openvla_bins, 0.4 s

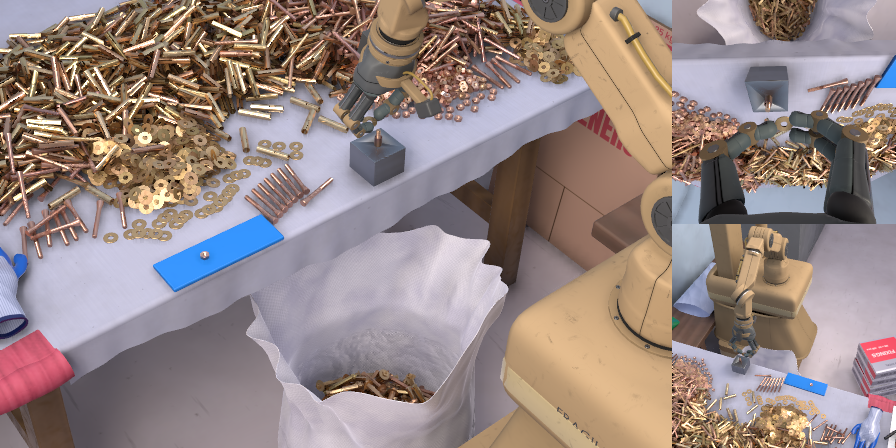R 40 -122 1342, -18 60 78, -77 40 -49, 11, tips 0 -14 108, 10 11 109, -10 11 109. Camera 905, 1 -73 -68

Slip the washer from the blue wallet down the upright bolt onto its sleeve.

137 123 136 131 127 129 0 128 128 128 128 128 128 128 128 128
